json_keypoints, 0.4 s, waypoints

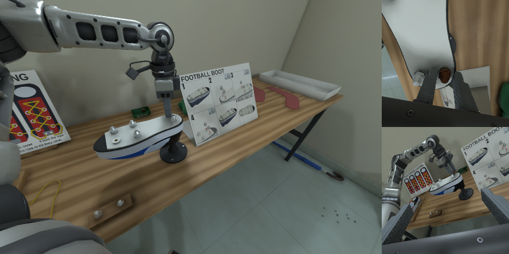R 299 -192 340, 28 95 -16, 88 -32 -37, 110. L 444 265 191, 0 0 -100, 84 53 0, 26. Base. Camera 119 35 428, 72 32 -62, 41 -91 0
{"right": {"points": [265.6, -305.2, 358.6, 242.0, -170.9, 363.3, 355.8, -212.1, 315.9]}, "left": {"points": [443.9, 264.6, 311.2, 463.6, 277.0, 191.3, 425.2, 252.6, 191.1]}, "base": [0.0, 0.0, 0.000]}

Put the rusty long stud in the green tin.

{"right": {"points": [265.6, -305.3, 358.6, 242.0, -171.0, 363.3, 355.8, -212.3, 315.8]}, "left": {"points": [443.7, 264.8, 311.3, 466.7, 261.1, 191.5, 421.7, 268.1, 191.2]}}
